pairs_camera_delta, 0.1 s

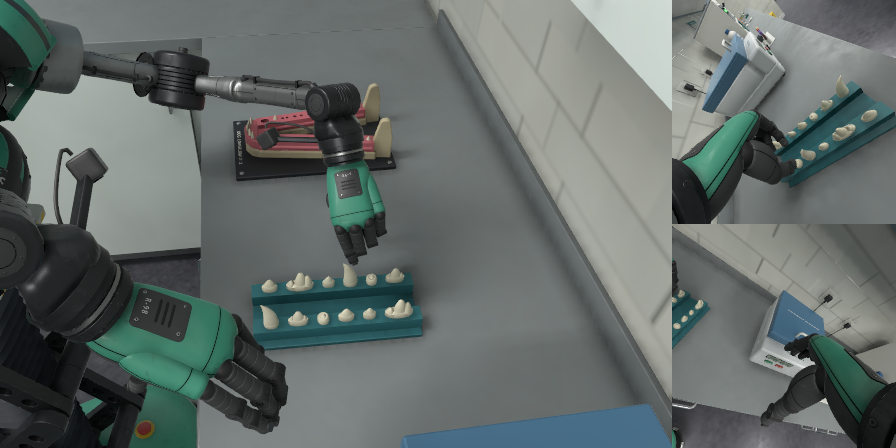R -113 139 530, -3 70 71, 100 5 -1, 96, tips 15 -12 123, 21 106 124, 4 106 125, -13 107 122, -28 104 102. L 24 37 933, 15 68 72, -13 -71 70, 12, tips 16 -28 124, 16 -66 125, 6 -44 74, -10 -40 66, -21 -39 60. Camera 800, 3 -70 -71

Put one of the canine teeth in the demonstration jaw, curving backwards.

R: position x=+0 y=+0 z=+0 rotation rx=+0.0 ry=+0.1 rz=+0.1 | L: position x=+2 y=+12 z=+11 rotation rx=+0.0 ry=+0.3 rz=+0.4 grip=-1 thumb thumb_x=+0 thumb_y=+0 thumb_z=+0 index index_x=+0 index_y=+0 index_z=+0 middle middle_x=+0 middle_y=+0 middle_z=+0 ring ring_x=-1 ring_y=+0 ring_z=+0 little little_x=+0 little_y=+0 little_z=+0
